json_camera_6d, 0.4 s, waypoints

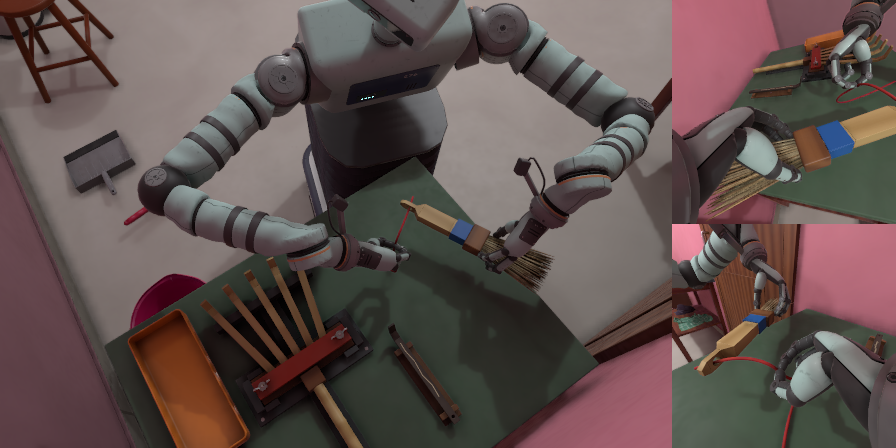R 112 43 960, 42 -18 89, 82 50 -29, 0, tips 16 33 91, 17 44 92, 5 38 53. L 283 41 931, -33 19 92, 37 -87 31, 40, tips 4 -12 106, 23 -60 105, 3 -68 106. Base. Camera 947, -5 -43 -90
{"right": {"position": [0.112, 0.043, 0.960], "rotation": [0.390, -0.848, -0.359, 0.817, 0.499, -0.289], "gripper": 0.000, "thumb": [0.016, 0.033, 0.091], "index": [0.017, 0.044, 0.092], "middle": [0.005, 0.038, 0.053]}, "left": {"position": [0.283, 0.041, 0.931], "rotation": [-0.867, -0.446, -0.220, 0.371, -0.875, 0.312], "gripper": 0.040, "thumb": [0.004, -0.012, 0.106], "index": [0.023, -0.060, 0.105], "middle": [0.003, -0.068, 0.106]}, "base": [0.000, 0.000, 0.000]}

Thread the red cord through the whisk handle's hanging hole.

{"right": {"position": [0.113, 0.041, 0.961], "rotation": [0.403, -0.851, -0.337, 0.815, 0.501, -0.291], "gripper": 0.000, "thumb": [0.015, 0.041, 0.087], "index": [0.017, 0.036, 0.088], "middle": [0.005, 0.038, 0.052]}, "left": {"position": [0.283, 0.041, 0.931], "rotation": [-0.867, -0.446, -0.221, 0.371, -0.875, 0.312], "gripper": 0.025, "thumb": [0.009, -0.040, 0.101], "index": [0.020, -0.048, 0.102], "middle": [0.003, -0.053, 0.102]}, "base": [0.000, 0.000, 0.000]}
